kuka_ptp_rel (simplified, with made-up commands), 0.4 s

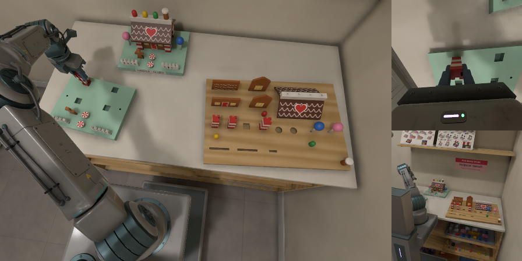R joints -50 57 -25 68 24 59 31, 576 390 81, 0 0 -100, -13 -99 0, 26. Torso joints 524. Base. Camera 144 -149 797, 34 5 -94, 13 -99 0

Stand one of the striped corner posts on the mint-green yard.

PTP_REL {A1 0.18, A2 0.81, A3 0.27, A4 -0.16, A5 0.13, A6 -0.66, A7 -0.04}
GRIP(0.4)
